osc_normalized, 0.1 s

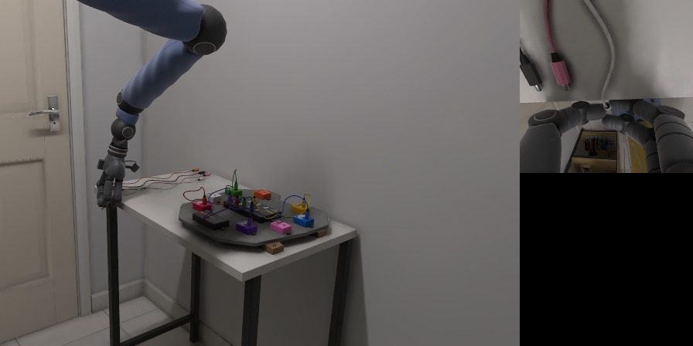R 644 -53 797, -16 20 -97, -52 -85 -9, 0, tips 0 -12 158, 15 13 161, -15 4 157. Base. Camera -452 -1096 1335, 88 39 -27, 42 -91 6

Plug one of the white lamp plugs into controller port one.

[-0.007, 0.003, 0.146, 0.000, 0.000, 0.000, 1.00, 0.000, 0.008, -0.001, 0.000, 0.000, 0.000, 0.000, -0.009, -0.001, 0.000, 0.000, 0.000]
